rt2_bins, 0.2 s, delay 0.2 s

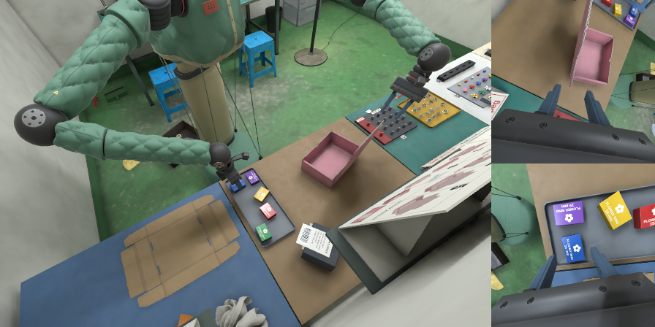R 554 -395 69, 4 17 -98, 97 -22 0, 64. L 894 150 236, -11 -49 -86, -99 5 10, 46. Base. Camera 990 -685 905, -45 37 -81, 73 68 -9

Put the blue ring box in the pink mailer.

0 128 129 116 128 128 128 106 129 128 128 128 128 128 148 128 128 128
